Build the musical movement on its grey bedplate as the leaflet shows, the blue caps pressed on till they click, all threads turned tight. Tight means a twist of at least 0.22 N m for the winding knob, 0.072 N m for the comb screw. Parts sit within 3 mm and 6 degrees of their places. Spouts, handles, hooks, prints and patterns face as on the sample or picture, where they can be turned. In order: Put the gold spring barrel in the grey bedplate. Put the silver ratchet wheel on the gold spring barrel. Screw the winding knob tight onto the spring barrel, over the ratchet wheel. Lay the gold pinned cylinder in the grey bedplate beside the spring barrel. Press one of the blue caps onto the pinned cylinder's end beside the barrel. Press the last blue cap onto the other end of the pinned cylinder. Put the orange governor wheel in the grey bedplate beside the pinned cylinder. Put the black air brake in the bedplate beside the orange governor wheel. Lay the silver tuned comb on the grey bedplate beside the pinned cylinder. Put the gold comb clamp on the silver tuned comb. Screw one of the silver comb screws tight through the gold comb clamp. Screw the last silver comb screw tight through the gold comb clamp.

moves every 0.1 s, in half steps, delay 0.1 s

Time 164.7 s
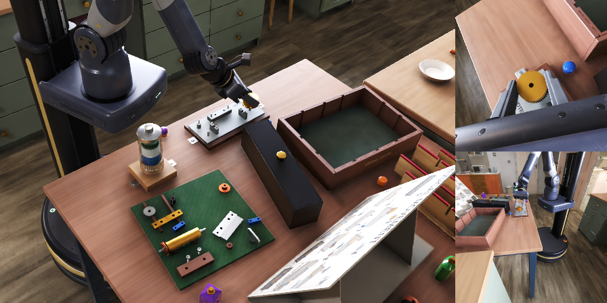C546 R528708510565572525537499407043e455591512

R498504499
hold
hold
R498502499
R498500499
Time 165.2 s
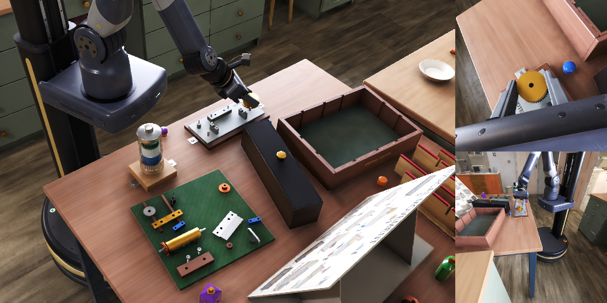C546 R528708510565571525537499407043e455591512

hold
R499500502
R498500501
hold
R499502498
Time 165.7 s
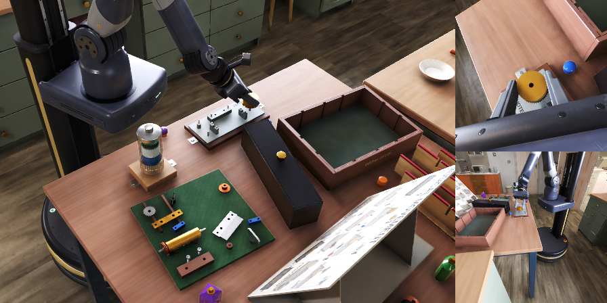C546 R528708510565572525537499407043e455591512

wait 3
R501502498
hold
hold
R500502500
hold
R499504502
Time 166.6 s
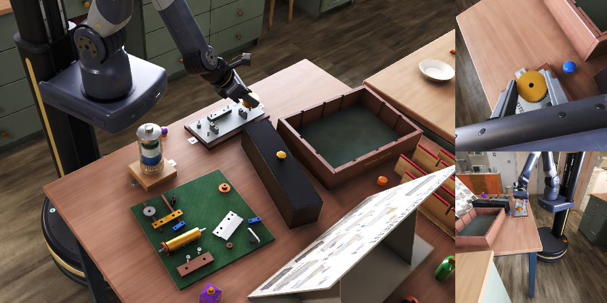C546 R528708510565572525537499407043e455591512

R498504499
hold
hold
hold
R498504499
R499512498
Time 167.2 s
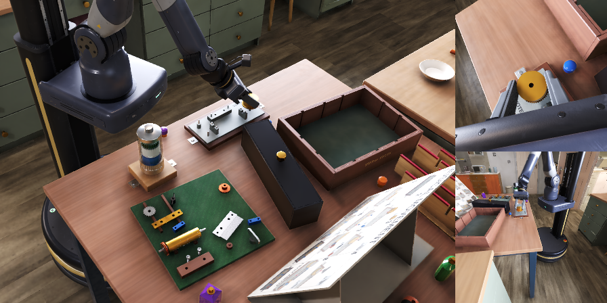C546 R528709510565572525537499407043e456591512

R499516498
R498516499
R498514499
R498514499
R498512499
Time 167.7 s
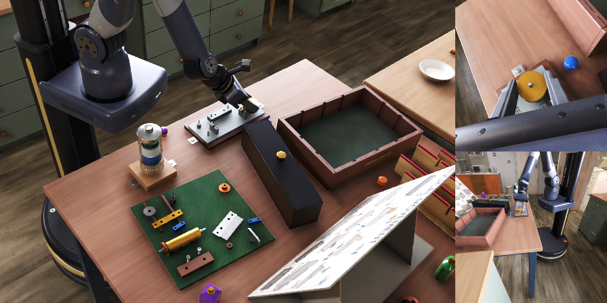C546 R529713510565572525537499407043e459593510

R498508499
hold
hold
R498500499500500500510
R498500499500500500506
hold
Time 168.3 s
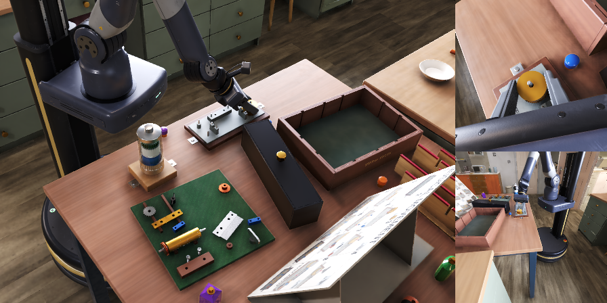C546 R528715510565572525537499407046e461594509

hold
R500496500
R500478500
R498454499500500500487
R495430497498496501500
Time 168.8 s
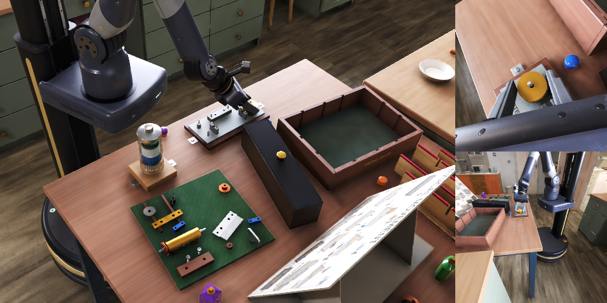C546 R529713510565572525537499407049e460594510

R493416494497488503500
R488412491493480504500
R484418483486472505500
R481430478480470505500
R480444474478470506500
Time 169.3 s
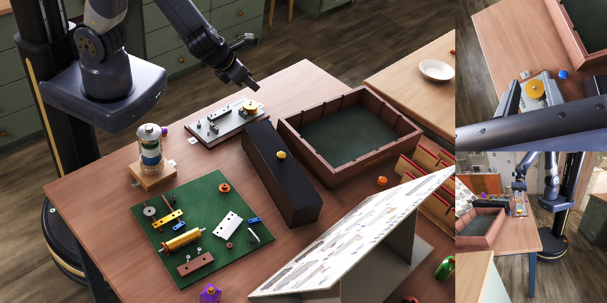C546 R526691508559575529549495413036e441585517

R477450471478470504500
R476454467476472504500
R474456464474472503500
R475460462475474501500
R474464460475476501500
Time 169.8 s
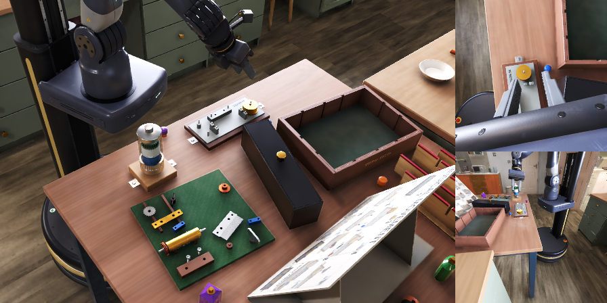C546 R520677500548584525571480433036e431583522

R472466457472476503500
R471470455472476503500
R469474452472476503500
R470478450472478505500
R468478448470478504500
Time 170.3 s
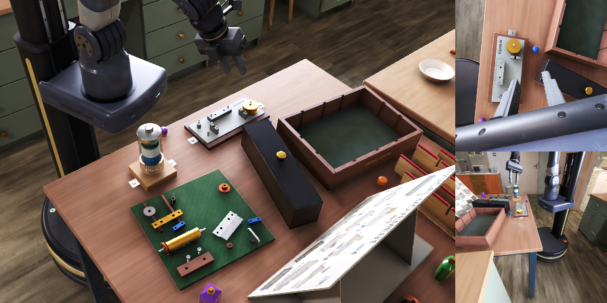C546 R513669488541590513585467458036e425583525

R467480446472478505500
R467482446472478505500
R466486443469478506500
R465490445471478507500
R464492441471478507500
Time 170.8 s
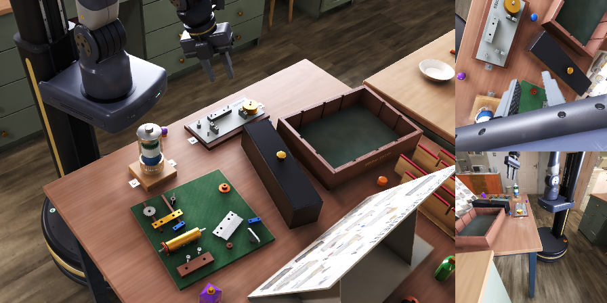C546 R504663473536593496592464486036e421582527

R464494441471476507500
R464498443473476507500
R463500438473476509500
R463502438475476510500
R461506438477474510500
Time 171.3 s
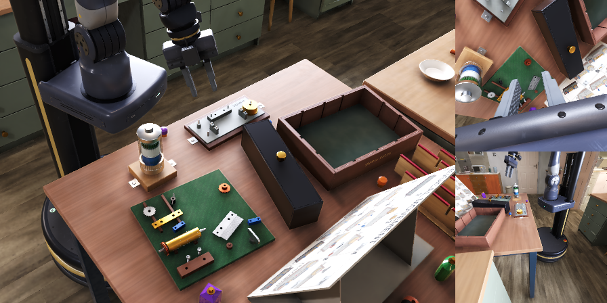C546 R494662457532592479594471516036e420582528

R462512440477474508500
R462514440479472509500
R463518438480470511500
R463524438482470512500
R464528443483470510500
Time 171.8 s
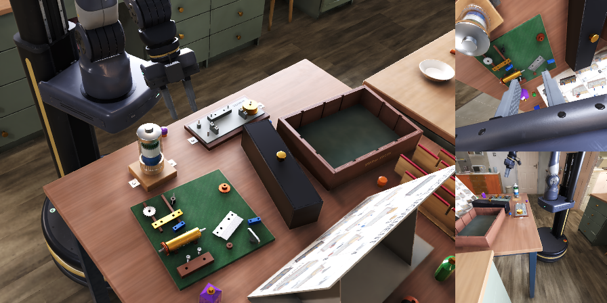C546 R483666440530590468588486545036e422582525

R465532445485468508500
R467538447490466508500
R470542450492464508500
R471548455492464506500
R474552460495464505500
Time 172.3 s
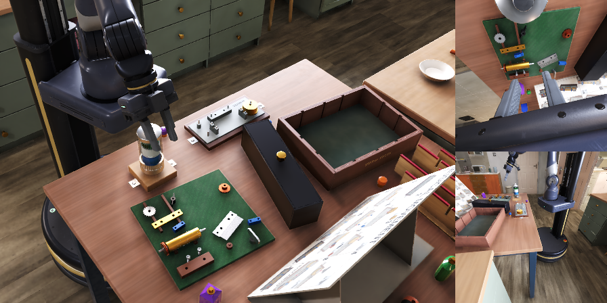C546 R474675425533589467571500571036e426584513

R476556465497462503500
R479560470499462502500
R484568475501464498500
R487576478501464496500
R490578483501472496500
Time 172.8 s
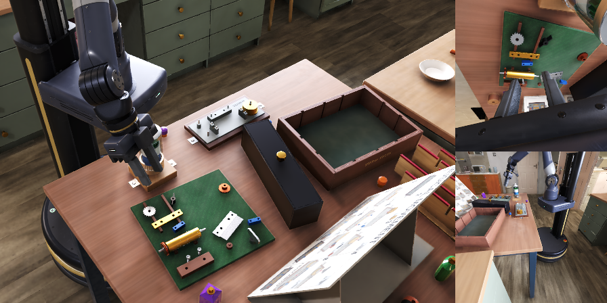C546 R468692416541589479542502591036e428589494

R492576490501480496500
R495560495499490498500
R496542499
R499524502
R499512502500500500500
